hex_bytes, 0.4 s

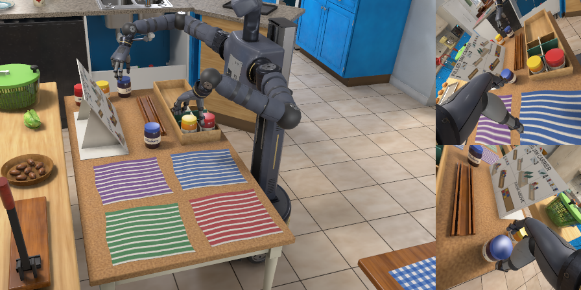R -419 918 2139, 0 100 0, -32 0 -95, 77, tips 15 2 125, 24 94 126, 6 94 125, -10 40 65, -21 39 59. L -54 822 1546, 0 100 0, 70 0 -71, 96, tips 15 12 123, 21 -106 124, 4 -106 125, -13 -107 122, -28 -104 102. Base. Camera 1035, 3 52 85, 100 -5 0

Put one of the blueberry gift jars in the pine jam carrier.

7FD80B8F28008008003918018037FB8007FE7F88067E8800800800800800800800800800800800800800000800800800800800800800800800800800800800800800800800800
